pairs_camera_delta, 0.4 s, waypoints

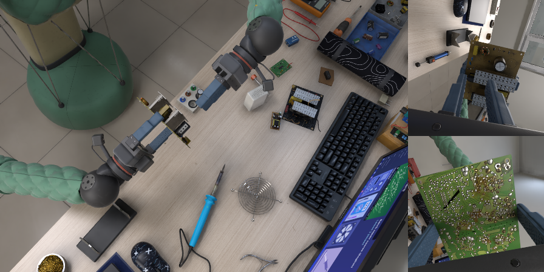R -94 -26 835, 70 -71 4, -14 -19 -97, 108. L 0 -78 851, -67 73 12, -27 -9 -96, 28. Base. Camera 1036, 7 -39 -92

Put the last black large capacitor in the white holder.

R: position x=+0 y=+0 z=-1 rotation rx=+0.1 ry=+0.2 rz=-0.1 grip=-10 | L: position x=-15 y=+28 z=-35 rotation rx=-5.6 ry=-7.8 rz=+0.7 | base forward=+0 left=+0 turn_left=+0.0
